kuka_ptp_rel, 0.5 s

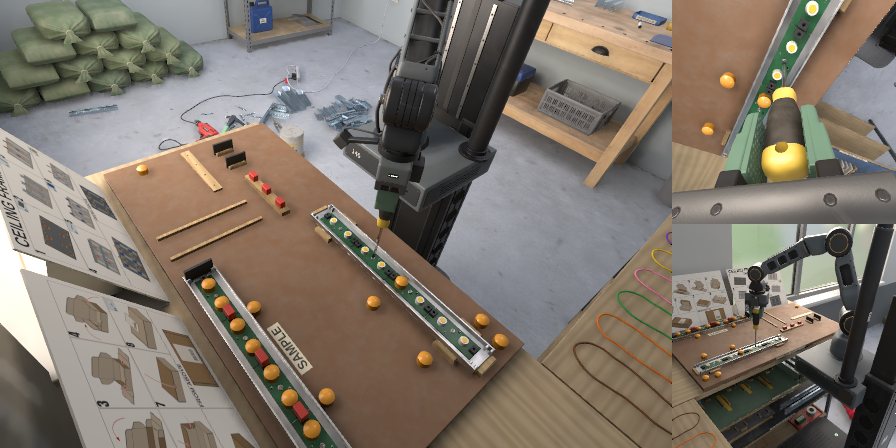R joints -36 14 108 0 57 88, 395 247 209, 0 0 -100, -79 -62 0, 31. Torso joints 540. Base. Camera 850 581 680, -50 -50 -71, -77 64 9

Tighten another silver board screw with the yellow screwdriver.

PTP_REL {A1 -0.01, A2 0.90, A3 0.43, A4 -0.06, A5 -1.20, A6 -1.83}
GRIP(21.5)
